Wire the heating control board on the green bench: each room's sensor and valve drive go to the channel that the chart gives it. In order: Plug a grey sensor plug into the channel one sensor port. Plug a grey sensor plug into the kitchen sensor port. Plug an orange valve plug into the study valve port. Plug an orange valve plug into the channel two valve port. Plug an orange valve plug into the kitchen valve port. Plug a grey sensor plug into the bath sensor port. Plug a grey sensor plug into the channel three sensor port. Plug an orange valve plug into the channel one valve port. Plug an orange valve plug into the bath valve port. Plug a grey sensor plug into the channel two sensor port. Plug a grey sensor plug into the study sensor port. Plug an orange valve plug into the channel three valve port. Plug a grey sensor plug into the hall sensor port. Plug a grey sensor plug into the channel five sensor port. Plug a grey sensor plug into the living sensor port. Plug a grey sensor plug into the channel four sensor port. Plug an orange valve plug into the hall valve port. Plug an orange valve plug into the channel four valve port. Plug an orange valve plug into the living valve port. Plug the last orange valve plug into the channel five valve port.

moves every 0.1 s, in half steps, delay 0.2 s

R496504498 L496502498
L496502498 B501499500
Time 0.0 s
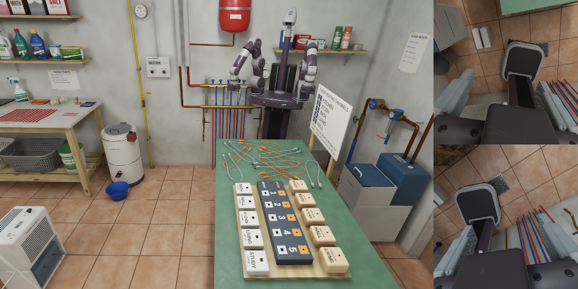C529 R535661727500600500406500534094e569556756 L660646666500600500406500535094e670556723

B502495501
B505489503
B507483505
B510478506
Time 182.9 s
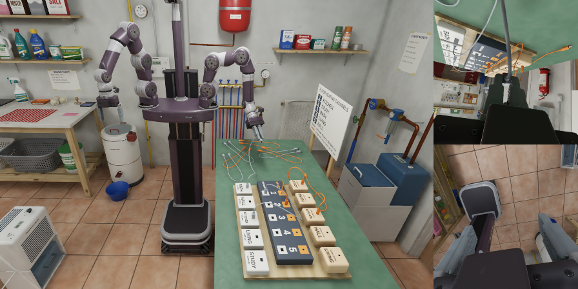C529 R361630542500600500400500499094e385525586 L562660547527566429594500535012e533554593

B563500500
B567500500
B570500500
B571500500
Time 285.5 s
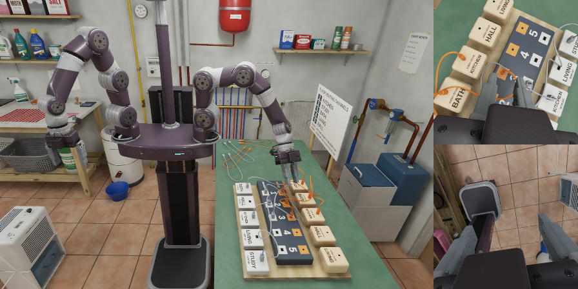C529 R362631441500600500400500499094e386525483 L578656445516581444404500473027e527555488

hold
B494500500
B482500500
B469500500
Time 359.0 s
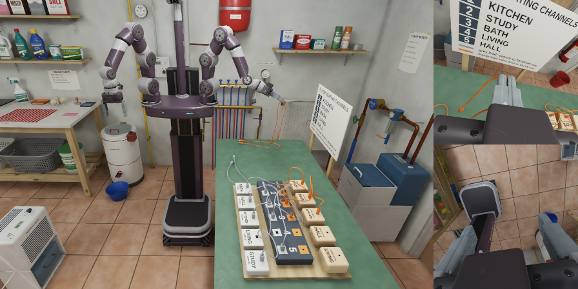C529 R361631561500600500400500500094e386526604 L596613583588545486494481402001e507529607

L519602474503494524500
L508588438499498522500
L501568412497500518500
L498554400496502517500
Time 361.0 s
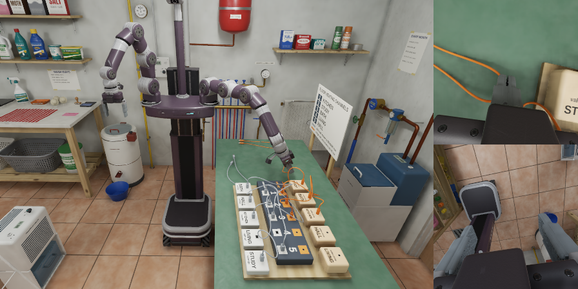C529 R361631561500600500400500500094e386526604 L603696520548588503505500400001e542596557

L498528497500500500526
L498514497
hold
L498498501
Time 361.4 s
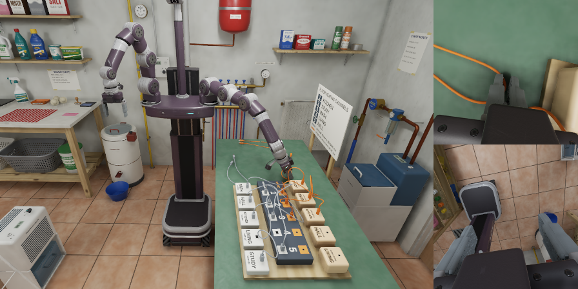C529 R361631561500600500400500500094e386526604 L603704519546589503506501400025e542607557

L499494503
L498480501
L497462502
L492440503
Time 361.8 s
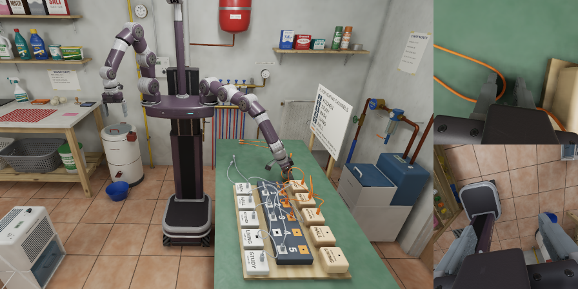C529 R361631561500600500400500500094e386526604 L603704519547588503505500400027e541608557

L489422502
L487416501500500500500
L485424502
L490454504
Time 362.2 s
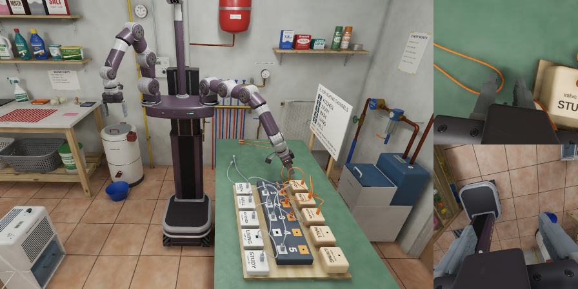C529 R361631561500600500400500500094e386526604 L602691518547588502505500400027e541596556

L497482502
L499496503
hold
hold
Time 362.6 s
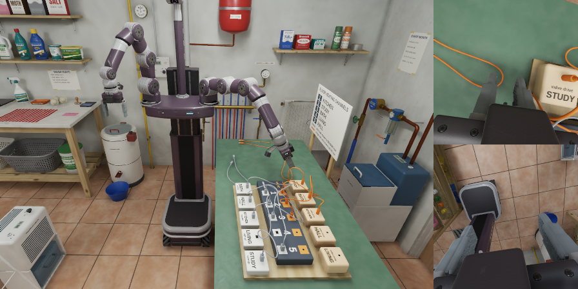C529 R361631561500600500400500500094e386526604 L601683518547588502505500400027e540586557

hold
L498492504
L496466512
L493436523
L478416547
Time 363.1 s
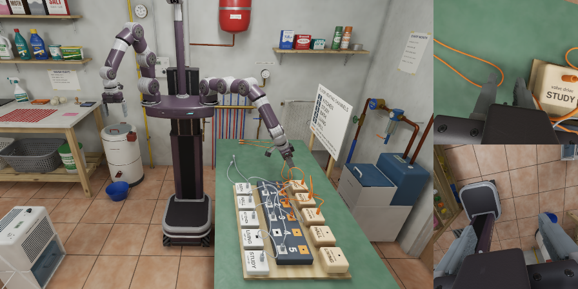C529 R361631561500600500400500500094e386526604 L601683519547588503505500400027e540586557

L461414569
L444426587
L435442595
L433454596
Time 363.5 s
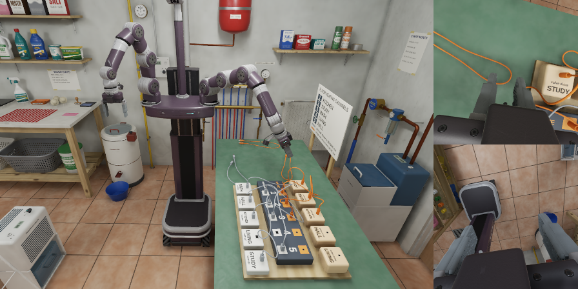C529 R361631561500600500400500500094e386526604 L597668527547588502505499400027e537567563

L437462592
L445468577
L455476564
L472488539
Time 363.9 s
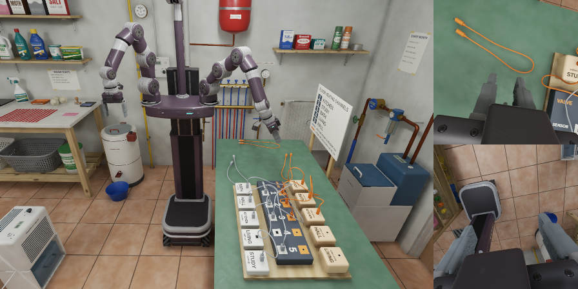C529 R361631561500600500400500500094e386526604 L584657546548588501505499400027e529549574

hold
L498500504
hold
hold
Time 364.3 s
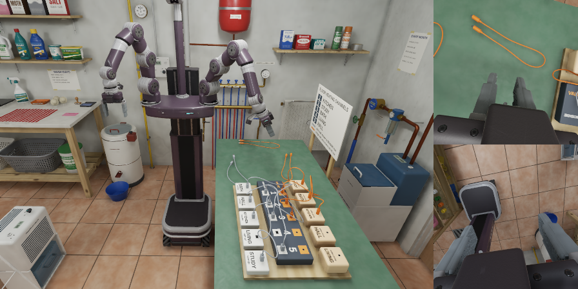C529 R361631561500600500400500500094e386526604 L578654555547588502505500400027e526544579

hold
hold
L497498502
hold
hold
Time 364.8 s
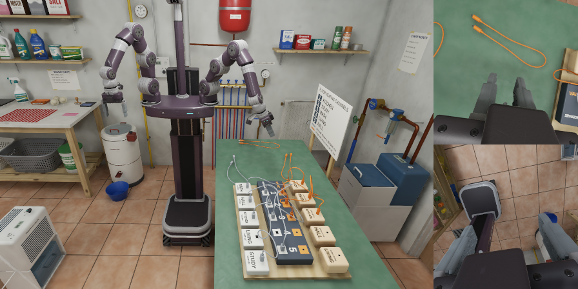C529 R361631561500600500400500500094e386526604 L578654555547588503505500400027e526544579

hold
B503500500
B512500500
B524500500
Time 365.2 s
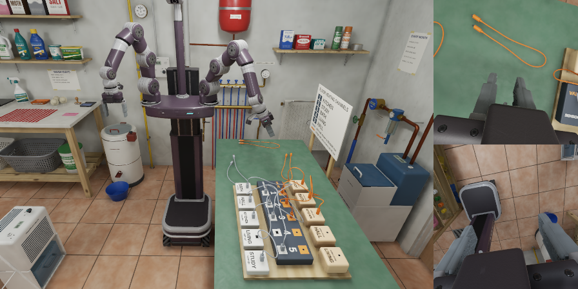C529 R361631561500600500400500500094e386526604 L578654555547588503505500400027e526544579

B537500500
B547500500
B555499500
B560499500
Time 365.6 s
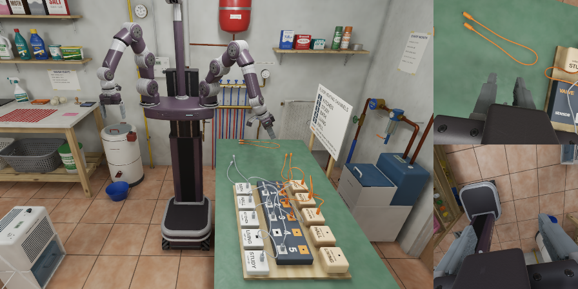C529 R361630554500600499400500500094e386526595 L578654547547588502505499400027e526544569

B562500500
B561500500
B556500500
B550500500
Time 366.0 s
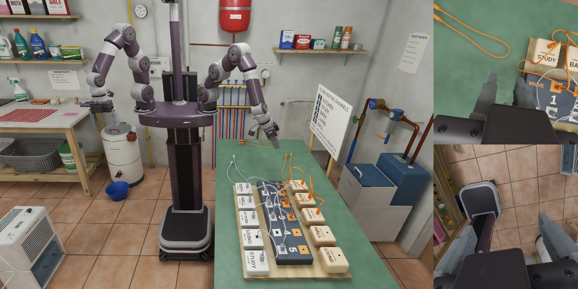C529 R360631524500600500400500500094e386526570 L577654517547588503505500400027e525544545

B540500500
B529499500
B516499500
hold
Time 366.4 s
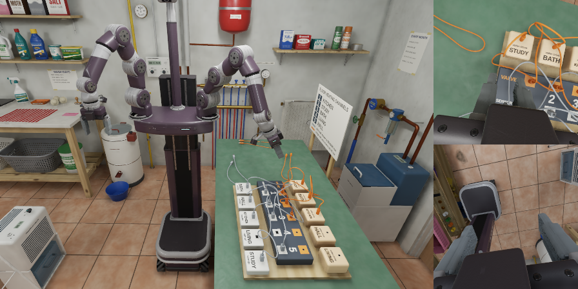C529 R360631504500600501400500500094e386526549 L577654497547588503505501400027e525543524

hold
hold
hold
hold
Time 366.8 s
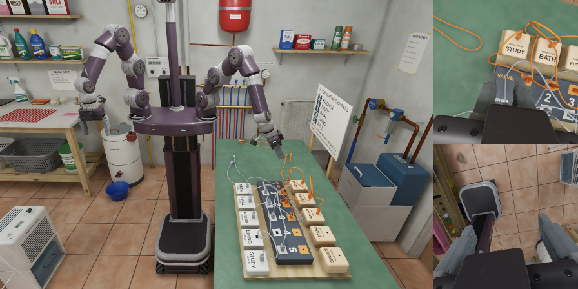C529 R360630503500600500400500500094e386526546 L577654496547588502505500400027e525543520

hold
hold
hold
hold
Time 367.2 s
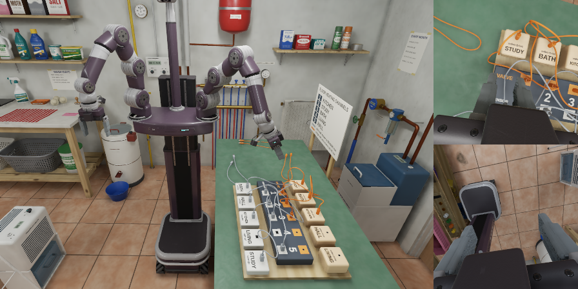C529 R360631502500600500400500500094e385526545 L577654495547588503505500400027e525544520

L483502525512508504500
L466506547525516510500
L451508569536522515500
L443508583541528519500
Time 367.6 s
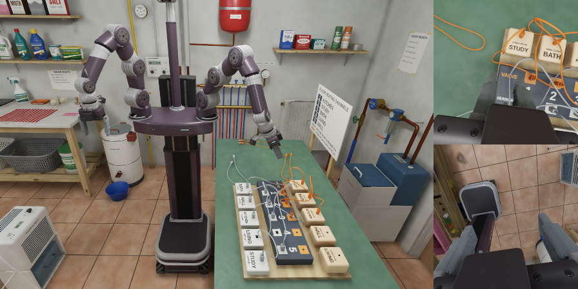C529 R360631502500600500400500500094e385526545 L576654497546589504503503400027e525543520

L439508590544530524500
L436510594544530529500
L434510594544530532500
L434510594542530533500
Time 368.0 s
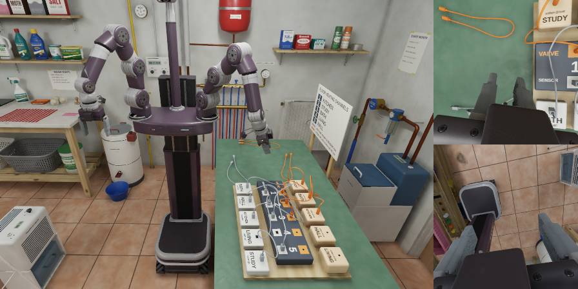C529 R360631502500600500400500500094e385526545 L564656516535590524479533408027e523541522

L434510594541530535500
L434508594538530538500
L435508593536530541500
Re500498500 L435510593534528543500e519524500
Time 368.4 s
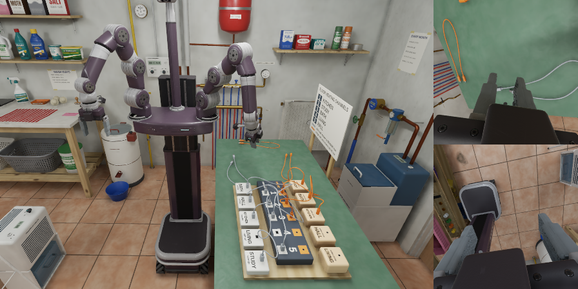C529 R360631502500600500400500500094e385526545 L550658535522587544450548428027e524541522

L436522590533526545500
L439536583532526546500
L450556567528526548500
L462572552526522550500
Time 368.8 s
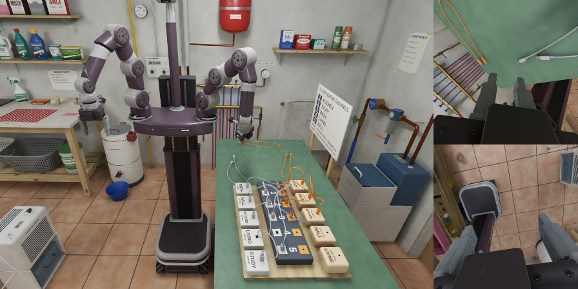C529 R360631502500600500400500500094e385526545 L537662554506579561423543453027e529546522

L473582536524520549500
L482582521520518547500
L487574513514516541500
L489562509510512534500
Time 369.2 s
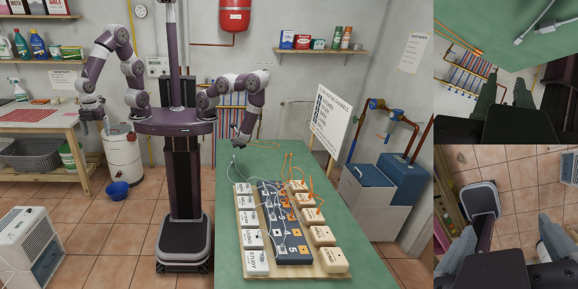C529 R360631502500600500400500500094e385526545 L530678563491565575405518473027e543568514

L493560507505506518500
L494562506502502506500
L496540505
hold
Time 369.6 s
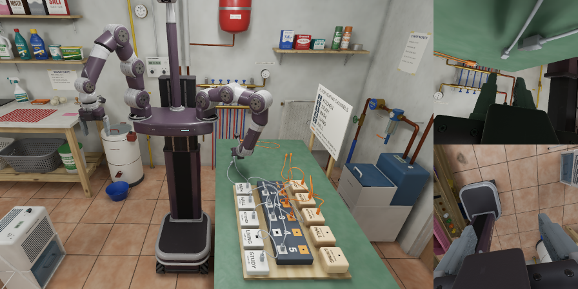C529 R360631502500600500400500500094e385526545 L529692565483557580402500480027e549590510

hold
hold
hold
L498508523
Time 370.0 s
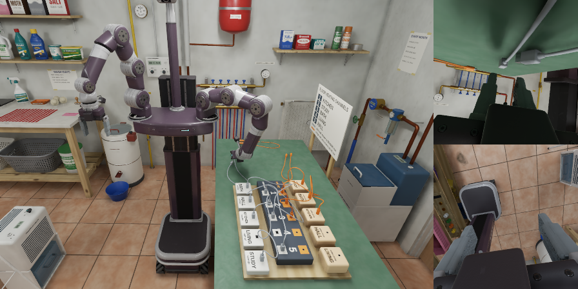C529 R360631502500600500400500500094e385526545 L528696565484557580402500480027e549595510

L497518544
L495522548499502498500
L495520541
L496520528
